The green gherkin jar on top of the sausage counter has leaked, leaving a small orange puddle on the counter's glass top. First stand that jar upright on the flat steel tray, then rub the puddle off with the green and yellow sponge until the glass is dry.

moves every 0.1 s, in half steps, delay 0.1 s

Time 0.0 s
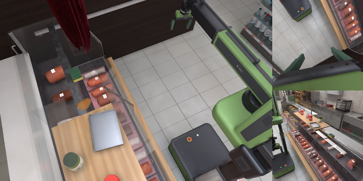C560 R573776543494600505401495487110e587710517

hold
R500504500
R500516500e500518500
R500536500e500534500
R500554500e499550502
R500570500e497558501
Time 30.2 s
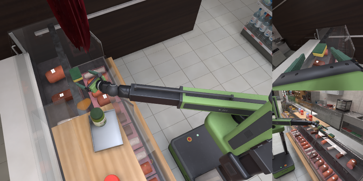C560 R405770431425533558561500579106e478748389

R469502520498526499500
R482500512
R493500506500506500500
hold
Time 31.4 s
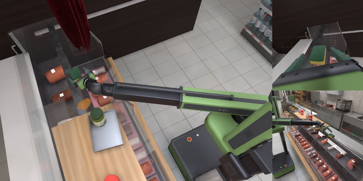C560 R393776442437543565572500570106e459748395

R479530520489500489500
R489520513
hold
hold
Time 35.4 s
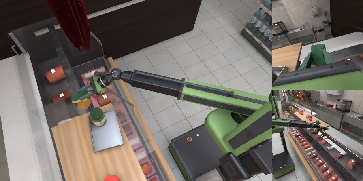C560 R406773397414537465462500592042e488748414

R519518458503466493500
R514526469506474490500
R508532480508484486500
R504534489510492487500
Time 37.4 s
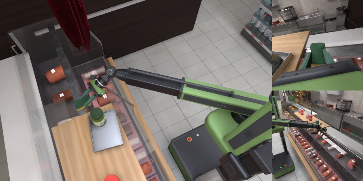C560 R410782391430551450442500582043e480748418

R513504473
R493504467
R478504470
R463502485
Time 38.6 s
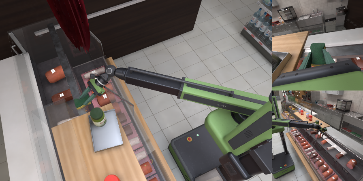C560 R411782393430551450442500582043e483748419

R519504452
R484504447
R456502453
R436502477
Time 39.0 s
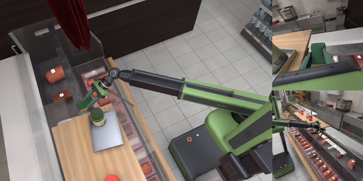C560 R414782388430551451442500582043e485748414

R432502508
R450502539
R476502561
R513502565
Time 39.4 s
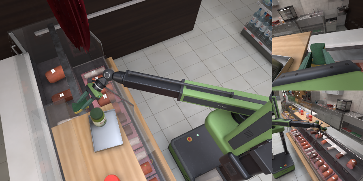C560 R405782388430552450442500581043e475748416

R544502558
R567502526
R572502492
R554504457
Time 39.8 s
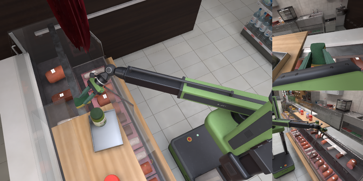C560 R411782395430551450442500582043e483748420

R524504432
R483504429
R449502439
R424502474
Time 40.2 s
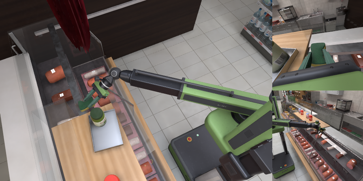C560 R415782387430551451442499582043e486748413

R419502514
R438502553
R469502580
R513502582
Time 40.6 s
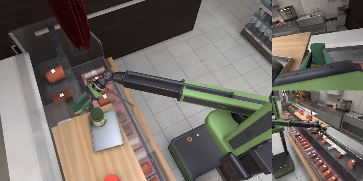C560 R404782388430552450442500581043e474748416

R550502569
R575502527
R581502485
R562504441
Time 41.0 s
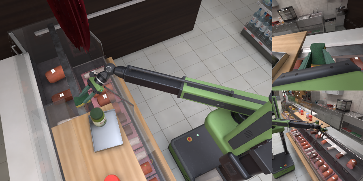C560 R411782397430551450442500582043e483748421

R529504415
R484504414
R445502431
R420502475
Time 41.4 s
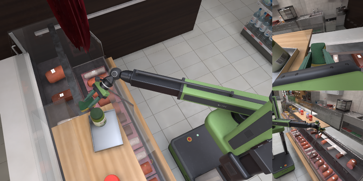C560 R416782387430551451442499582043e487748413

R410502521
R431502565
R463502595
R511502592
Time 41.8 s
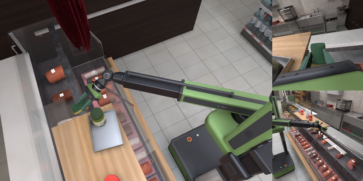C560 R404782386430552450442500581043e474748413

R551502574
R579502524
R588502479
R568504432
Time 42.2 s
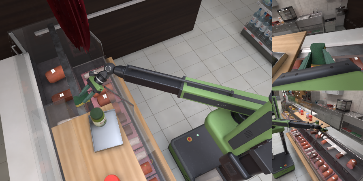C560 R410782397430551450442500582043e483748422

R535504404
R487504407
R446502429
R416502478
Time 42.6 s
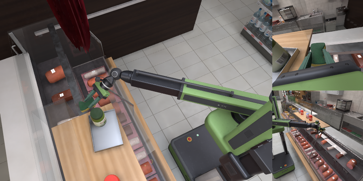C560 R415782385430551451442500582043e485748410

R409502518
R429502534
hold
R480502513
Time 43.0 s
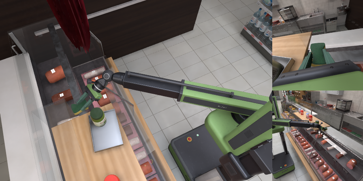C560 R403782385431552450442501581043e473748413

hold
hold
hold
R494502543
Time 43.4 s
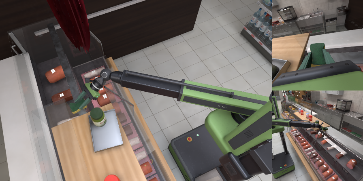C560 R402782386430551450442500581043e473748413

R497502578
R524502591
R558502577
R585502525
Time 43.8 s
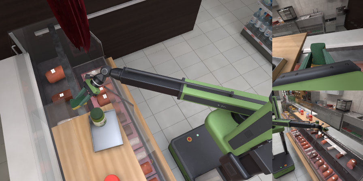C560 R403782394430551450442500581043e473748421

R594504475
R572504425
R538504397
R486504400
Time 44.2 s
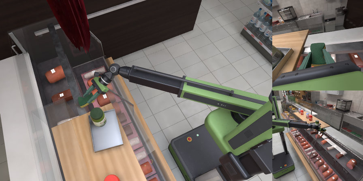C560 R416782392429551451443500582043e488748416

R440502423
R409502475
R400502525
R423502575
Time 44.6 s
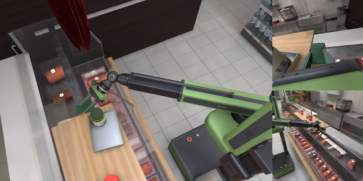C560 R409782382430552450442500581043e477748410

R461502605
R514502602
R558502581
R588502528
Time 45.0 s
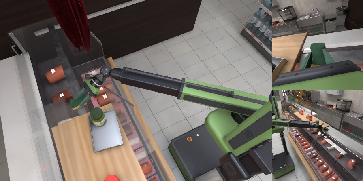C560 R403782394430551450442500581043e473748420

R595502477
R572504425
R536504396
R484504399
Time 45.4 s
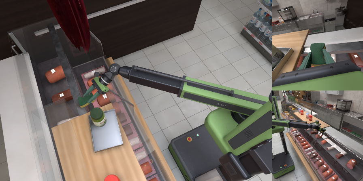C560 R417782392429551451443500582043e488748416

R439502425
R409502475
R399498523
R416482561494500509500
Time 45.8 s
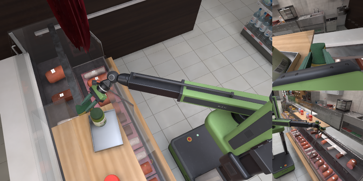C560 R409782382430552450442500581043e477748410

R437464583490502515500
R459454593486502520500
R470450598486502520500
R476456600489500517500
